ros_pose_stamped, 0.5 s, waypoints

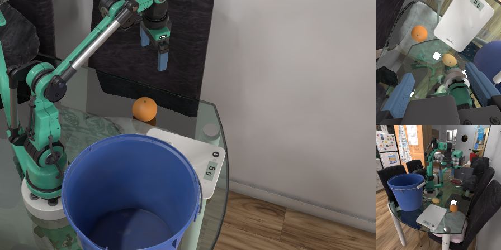R 295 58 327, 0 0 -100, 0 -100 0, 76. Camera -155 -771 1275, 35 51 -79, 88 -48 8
pose: {position: {x: 0.2951, y: 0.0583, z: 0.3274}, orientation: {x: 1.000, y: 0.000, z: 0.000, w: 0.000}}
gripper: {position: 0.0760}

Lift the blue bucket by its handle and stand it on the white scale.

pose: {position: {x: 0.2920, y: 0.0444, z: 0.3155}, orientation: {x: 0.997, y: 0.007, z: 0.001, w: 0.074}}
